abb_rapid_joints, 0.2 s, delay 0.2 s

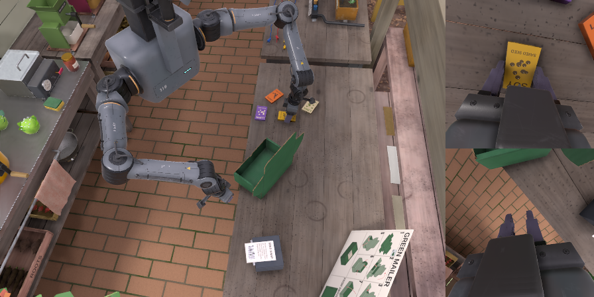R joints 94 36 -113 92 -58 12 53, 519 -157 132, -2 26 -97, 100 8 0, 26. L joints 84 64 -119 95 -60 3 -25, 383 407 17, -14 -9 -99, -57 82 0, 56. Torso joints 514. Base. Camera 995 -475 1408, -43 31 -85, 69 72 -9
T_ROB_R: MoveAbsJ [94.4,35.8,-112.9,91.9,-57.8,12.1,52.9], vmax, fine, tool0;
T_ROB_R: g_MoveTo 25.9;
T_ROB_L: MoveAbsJ [83.6,63.6,-118.8,95.4,-60.0,2.9,-24.7], vmax, fine, tool0;
T_ROB_L: g_MoveTo 56.2;
Set_torso [513.7];
Set_base [0.0,0.0,0.0];

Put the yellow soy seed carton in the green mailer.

T_ROB_L: MoveAbsJ [83.7,63.6,-118.7,95.5,-60.2,2.9,-24.6], vmax, fine, tool0;
T_ROB_L: g_MoveTo 51.6;
